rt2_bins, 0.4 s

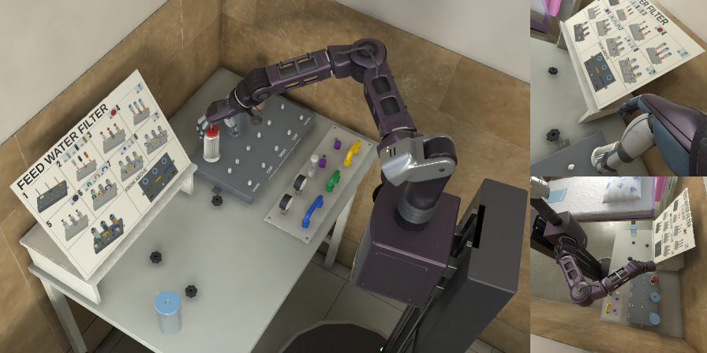R 550 -267 209, 1 -1 -100, 93 36 1, 74, tips 12 -4 105, 20 83 106, 6 83 105, -8 34 56, -18 33 50. Base. Camera 164 738 1475, 14 -58 -80, -94 -33 7

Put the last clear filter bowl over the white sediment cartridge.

0 119 204 124 129 128 132 21 128 128 128 128 128 128 128 128 128 128 128 128 128 128 128 128 128 128
